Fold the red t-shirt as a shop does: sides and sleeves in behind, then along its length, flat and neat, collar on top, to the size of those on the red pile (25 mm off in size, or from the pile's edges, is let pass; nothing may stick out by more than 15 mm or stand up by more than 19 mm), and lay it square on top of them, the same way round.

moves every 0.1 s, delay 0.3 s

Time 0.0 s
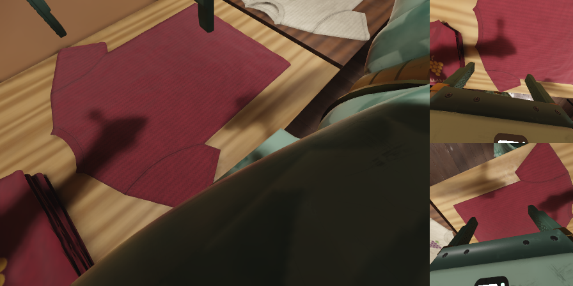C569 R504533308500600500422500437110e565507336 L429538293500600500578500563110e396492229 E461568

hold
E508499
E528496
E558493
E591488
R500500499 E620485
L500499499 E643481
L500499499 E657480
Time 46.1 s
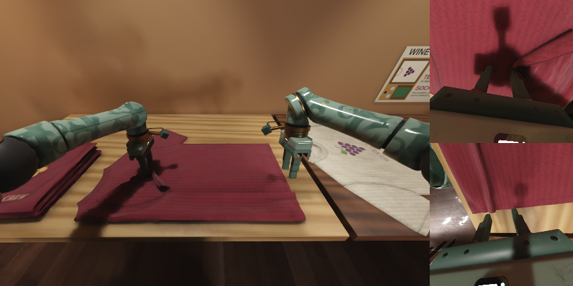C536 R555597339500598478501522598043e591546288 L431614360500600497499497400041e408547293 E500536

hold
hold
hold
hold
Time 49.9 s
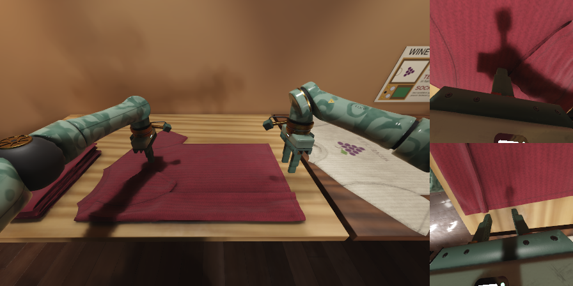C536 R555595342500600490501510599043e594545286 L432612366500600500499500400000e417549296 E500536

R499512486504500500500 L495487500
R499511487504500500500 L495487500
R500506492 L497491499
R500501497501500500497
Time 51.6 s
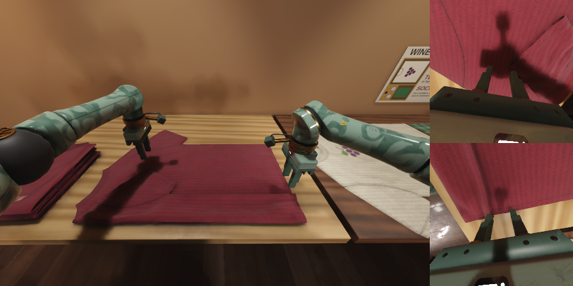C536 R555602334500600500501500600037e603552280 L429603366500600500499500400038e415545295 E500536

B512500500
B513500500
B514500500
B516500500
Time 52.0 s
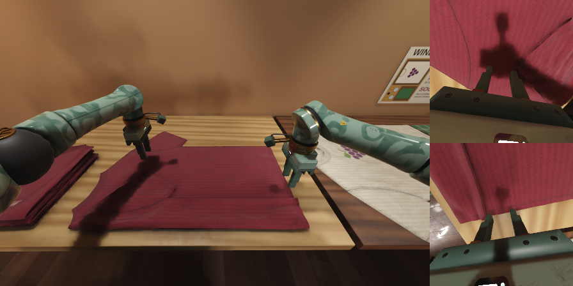C536 R555602334500600500501500600037e603552279 L429603366500600500499500400038e415545295 E500536

B517500500
B517500500
B518500500
B519501500
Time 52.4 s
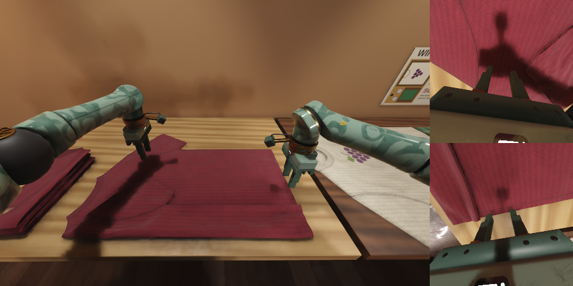C536 R555602334500600500501500600037e603552279 L429603366500600500499500400038e415545295 E500536

B519501500
B520500500
B520500500
B520500500
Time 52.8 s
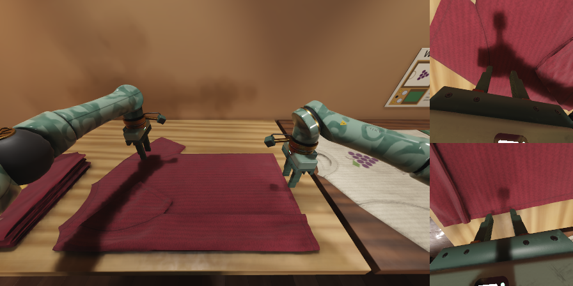C536 R555602334500600500501500600037e603552279 L429603366500600500499500400038e414545294 E500536

B521500500
R500499499 B521500500
B521500500
B521500500
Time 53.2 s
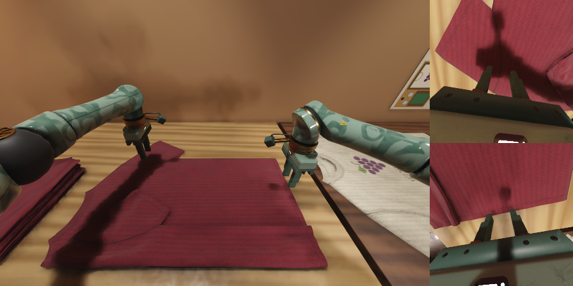C536 R555602334500600500501500600037e603552279 L429603366500600500499500400038e415545294 E500536

B521500500
B520500500
B520500500
B519500500
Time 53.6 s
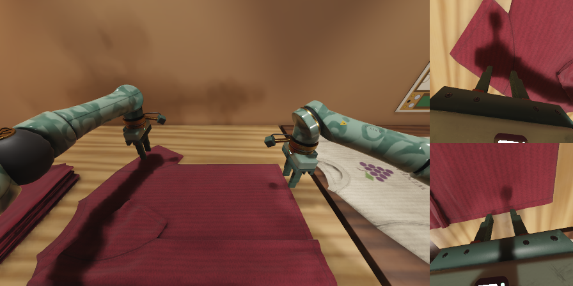C536 R555602334500600500501500600037e603552279 L429603366500600500499500400038e414545294 E500536

B518500500
B518500500
B517500500
B516500500
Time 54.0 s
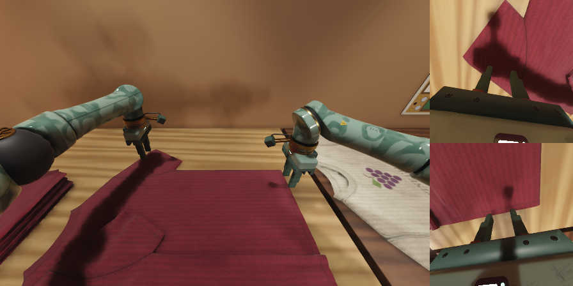C536 R555602334500600500501500600037e603552279 L429603366500600500499500400038e415545294 E500536

B515500500
B515500500
B513501500
B512501500
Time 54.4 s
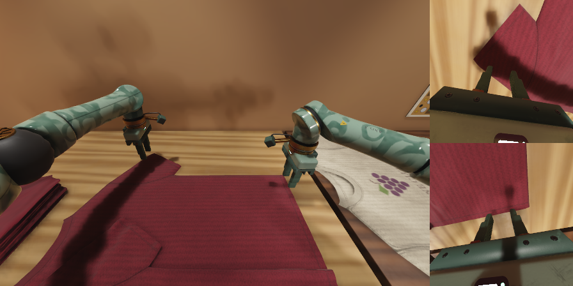C536 R555602334500600500501500600037e603552279 L429603366500600500499500400038e415545294 E500536

B511500500
B510500500
B508500500
B507500500
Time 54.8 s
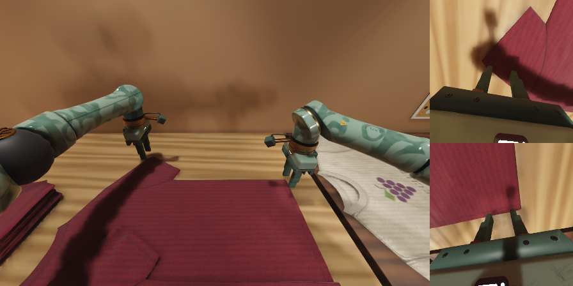C536 R555602334500600500501500600037e603552279 L429603366500600500499500400038e415545295 E500536

B505500500
B504500500
hold
hold
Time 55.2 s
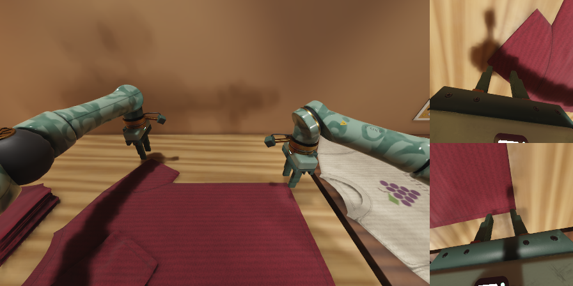C536 R555602334500600500501500600037e603552280 L429603366500600500499500400038e415545295 E500536

hold
hold
hold
R501511501 L499510501
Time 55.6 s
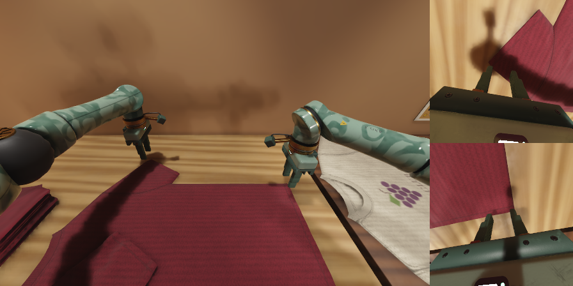C536 R555602334500600500501500600037e603552280 L429603366500600500499500400038e415545295 E500536

R502522503 L499520502
R502526504 L499524503
R501521503 L500519502
R501515500 L500514500
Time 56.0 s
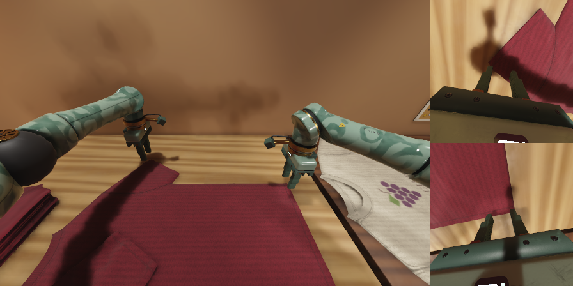C536 R555605335500600500501500600037e603553280 L428606367500600500499500400038e415546296 E500536

R500510499 L500511499
R500508499 L500509500
R500507500 L500507500
R500505500 L500505500
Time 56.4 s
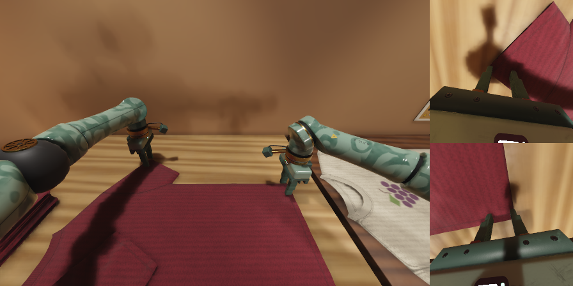C536 R556614336500600500501500600037e602557280 L428614367500600500499500400038e418551296 E500536

R500503499 L499503500
L500501500
hold
hold
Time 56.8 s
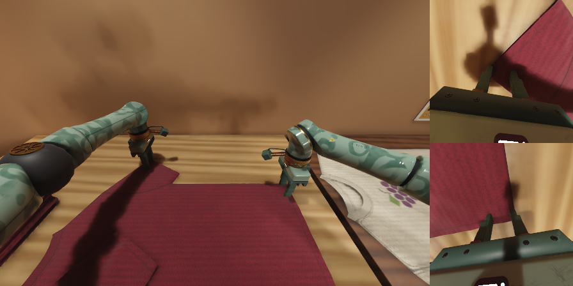C536 R556616336500600500501500600037e602559280 L428617368500600500499500400038e419553296 E500536

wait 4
L500499501
hold
L501500500
hold
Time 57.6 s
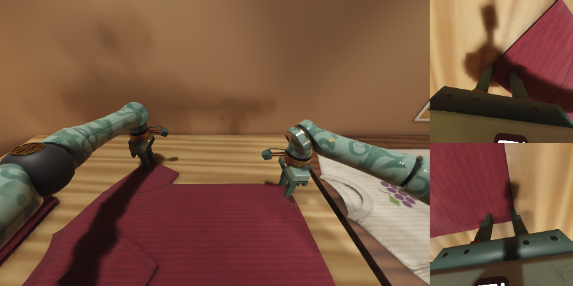C536 R556616336500600500501500600037e602559280 L428617367500600500499500400038e420553296 E500536

hold
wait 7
L500502500
L500503500
L500503500
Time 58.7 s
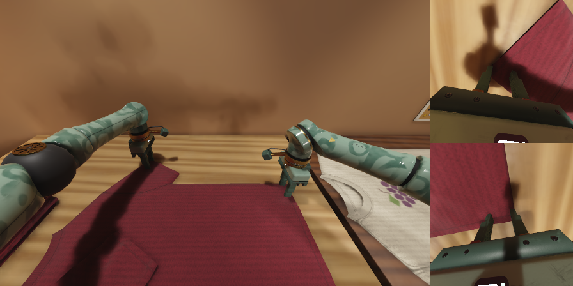C536 R556616336500600500501500600037e602559280 L428617368500600500499500400038e420553296 E500536

hold
R500503500
hold
R500503499500500500493 L500502500500500500492
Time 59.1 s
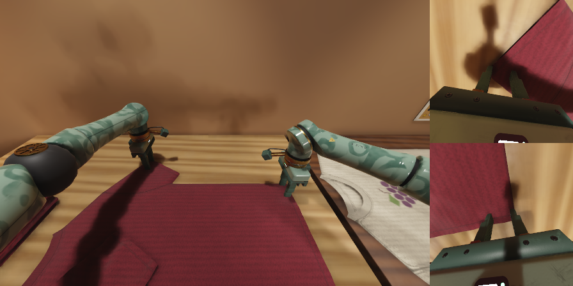C536 R556616336500600500501500600037e602559280 L428618368500600500499500400038e421553297 E500536

R500503498 L500502498
R500503496500500500490 L500502496500500500495
R500503495 L500502495
R500503495500500500492 L500502495500500500494
R500503495 L500502496
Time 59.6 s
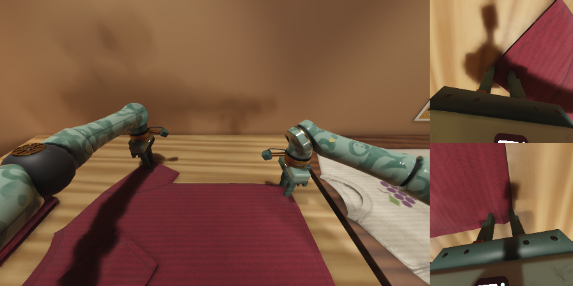C536 R555616335500600500501500600028e602559280 L428618367500600500499500400026e420553296 E500536

R501503496500500500496 L499502496499500500495
R501503496 L500502496
R500503496500500500494 L500502497500500500495
R500503496 L500502497
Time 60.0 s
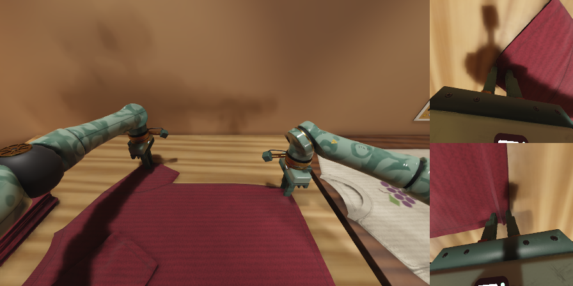C536 R555616334500600500501500600016e603559279 L428618366500600501499501400016e415553295 E500536

R500503497499500500497 L499502497500500500496
R500503497 L499502497
R500503497 L499503498499500500503
hold
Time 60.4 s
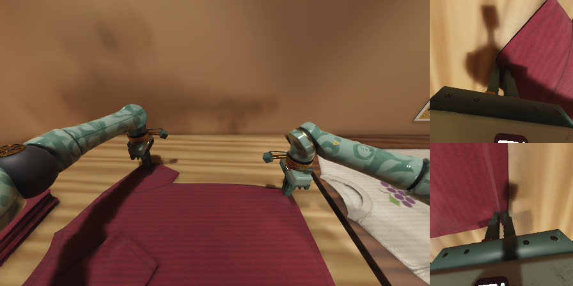C536 R555616333500600501501499600006e604559278 L429618365500600501499501400005e413553295 E500536

hold
R500503499500500500490 L500502499500500501497
hold
hold
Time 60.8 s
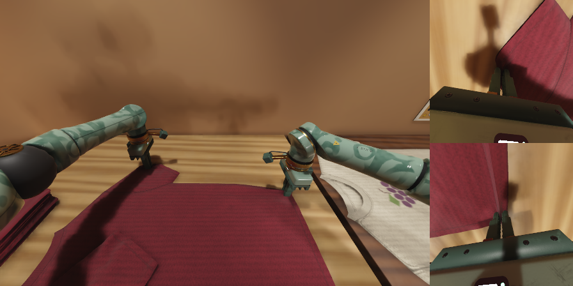C536 R555616333500600500501500600006e604559278 L428618364501600500499500400006e412553295 E500536

R500503498
hold
hold
hold
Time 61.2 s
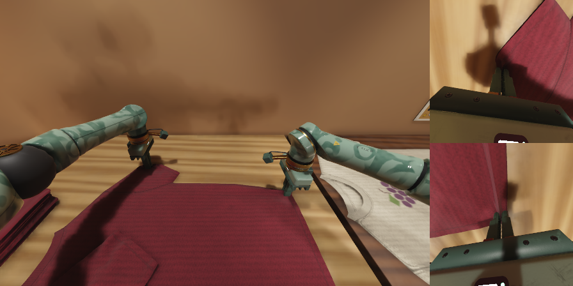C536 R555616332500600501501499600005e604559278 L429618364500600500499500400004e412552295 E500536

hold
R500498498 L499493497
R500494497 L499484496
R501490497 L499477494
R501488496 L500474492e488483496
R500488496502500500500 L500473490501500499500e482481493
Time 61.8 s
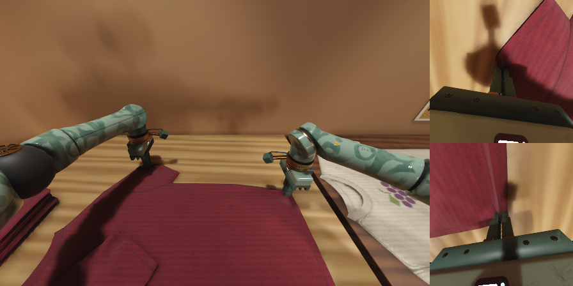C536 R555615332500600501501499600005e604559278 L429617364500600500499500400004e411552294 E500536

R499488495504500500500 L500472487503500500500
R499488494505500500500 L499472483504500500500
R500488492506500500500 L499471480504500500500
R500490491506500500500 L499471478504500500500
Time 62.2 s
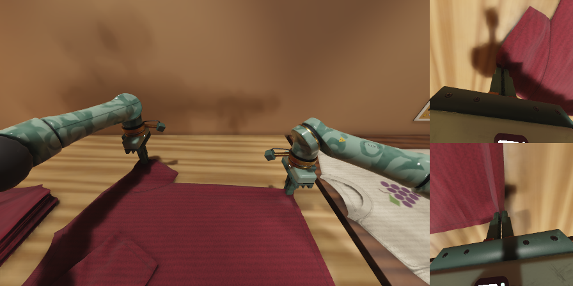C536 R556611331500600501501499600004e606557277 L428606361500600501499501400004e405545292 E500536

R500491491505500500500 L499473477504500500500
R500491491505500501500 L499475476504500500500
R500490491506500500500 L499477476504500499500
R500491490506500500500 L500478475504500499500
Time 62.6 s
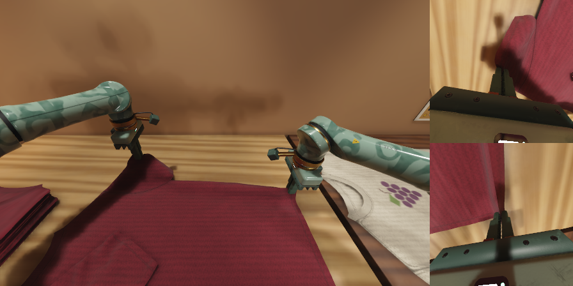C536 R555607328500600510501490600004e610555274 L428595353500600508499508400004e394538286 E500536

R500492490506500500500 L500479474504500500500
R500493489506500500500 L499482473504500500500
R500494488506500500500 L499485471504500500500
R499495486506500500500 L499488468504500500500
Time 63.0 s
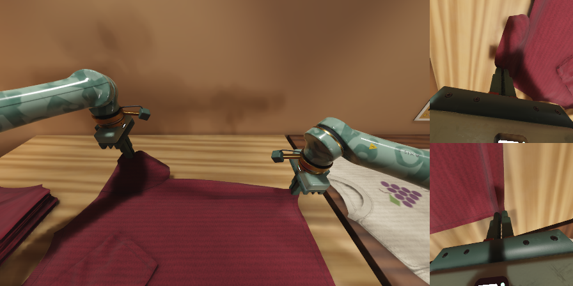C536 R555603324500598518501482598004e613554270 L428585344500599514500514401004e384533278 E500536

R500495485506500500500 L499491465503500500500
R500496484506500500500 L499494461503500500500
R500496485506500500500 L499495462503500500500e483497476
R500498490504500500500 L500497475e491496485
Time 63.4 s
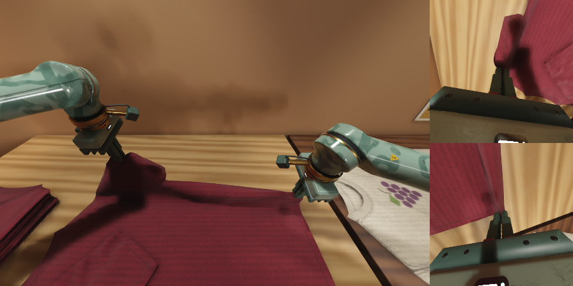C536 R555601319500596527501473596004e617554266 L428578332500598521500521402004e376531270 E500536

R500499496 L500499490
hold
hold
hold
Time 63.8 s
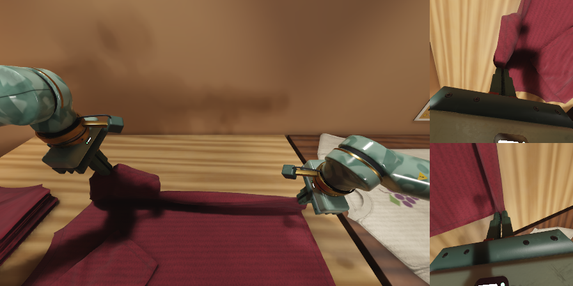C536 R555599314500594534501466594004e620554262 L427576318500597525500525403004e370530261 E500536

hold
hold
hold
R500500500 L500499501
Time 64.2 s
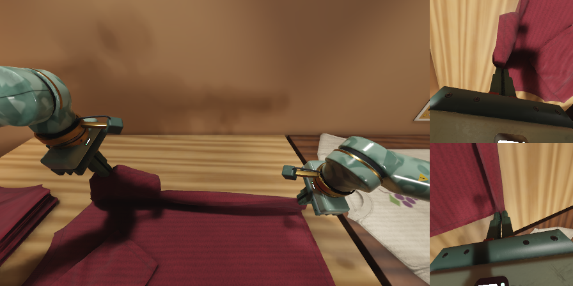C536 R555599314501594534501466594004e620554262 L427577317500597524500524403004e370530261 E500536

R500500502 L500499502 B498500500
R500500503 L500500503 B496500500
R500499504 L500499504 B495500500
R500499505 L500499505 B494500500
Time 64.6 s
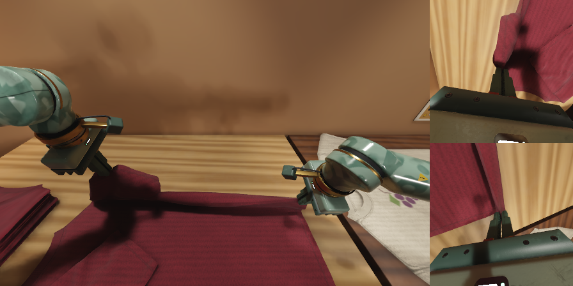C536 R555599314501594534501466594004e620554262 L427577318500597525500525403004e370529261 E500536

R500499507 L500500507 B493500500
R500499508 L500500508 B492500500
R500499509 L501499509 B490500500
R501500511501500500500 L501499510 B489500500
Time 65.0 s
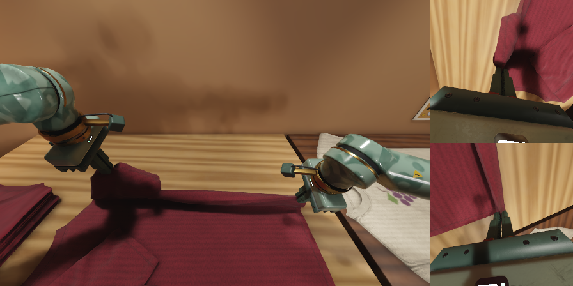C536 R555599316501594534501466594004e619554263 L427576320500597524499524403004e370529262 E500536

R501500511 L500499511 B488500500
R500500512 L500499512 B487500500
R499500513 L500500513 B486500500
R500499514 L500499514 B486500500
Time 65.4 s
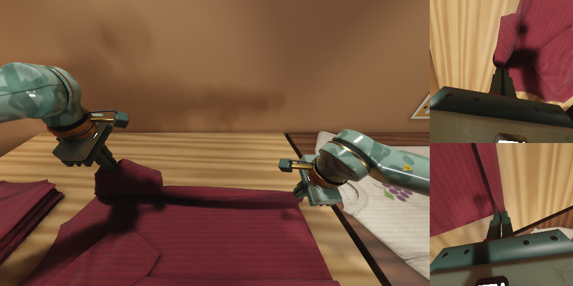C536 R555599320500594534501466594004e618554264 L428577324500597524499524403004e372529264 E500536

R501499515 L500499515 B485500500
R500499516 L501499516 B484500500
R500499516 L500499516 B483500500
R500499516 L500499516 B483500501
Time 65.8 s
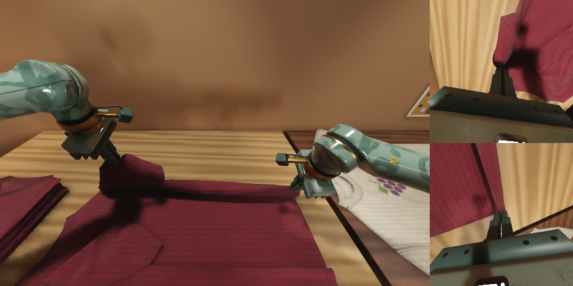C536 R556599326500594534501466594004e616554267 L427577329500597524500524403004e374530268 E500536

R501500517 L500499517 B483500501
R501500517 L501499517 B483500500
R500499517 L500499517 B483500500
R500499517 L500499517 B482500500
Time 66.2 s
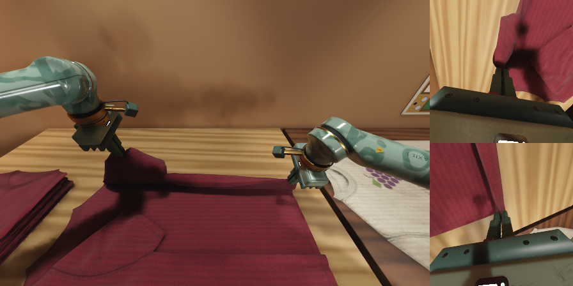C536 R556599332500594534501466594004e613555270 L427577336500597524500524403004e378530271 E500536

R500499518 L500499517 B482500500
R500499517 L501499517 B483501500
R500499517 L501499517 B483501500
R500500517 L500500516 B483500500
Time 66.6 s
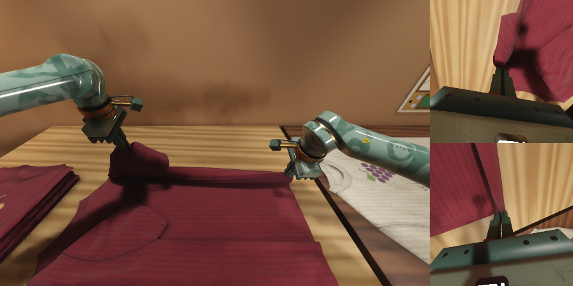C536 R556599340500594534501466594004e610555273 L427577344500597524500524403004e381530275 E500536

R500500516 L500500515 B484500500
R501499514 L500498514 B485500500
R500499514 L500500515 B485500500
R500499514 L500500514 B486500500
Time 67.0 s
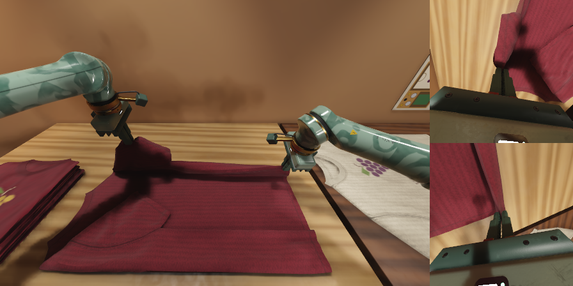C536 R556599347500594534501466594004e607554277 L428577351500597524499524403004e386531279 E500536

R501499513 L501499512 B487500500
R501499512 L500499512 B487500500
R500499511 L500499511 B488500500
R500499509 L500498509 B490500500
